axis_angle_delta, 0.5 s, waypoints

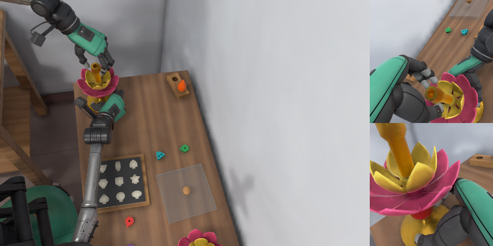R 471 272 833, -20 72 -66, 93 36 10, 57, tips 17 10 124, 24 80 125, 7 83 125, -10 42 60, -21 40 55. L 465 283 994, -1 0 -100, -82 58 1, 34, tips 15 -23 124, 24 -72 125, 6 -71 125, -10 -41 59, -21 -39 54. Base. Camera 413 -317 1741, 28 40 -87, 92 -37 13

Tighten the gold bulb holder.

right position: 0.1 0.0 -0.5; rotation: -0.89 0.31 -0.33 0.4; gripper: 4.2; thumb: -0.2 0.3 0.0; index: 0.0 0.0 0.0; middle: -0.1 -0.3 0.0; ring: 0.0 0.0 0.1; little: 0.0 0.0 0.1
left position: 0.2 0.0 0.1; rotation: 0.01 0.00 1.00 61.0; gripper: 3.4; thumb: 0.0 0.1 0.0; index: -0.1 0.0 0.1; middle: 0.1 0.0 0.0; ring: 0.0 0.1 0.7; little: 0.0 0.0 0.4
base: 0.0 0.0 0.0
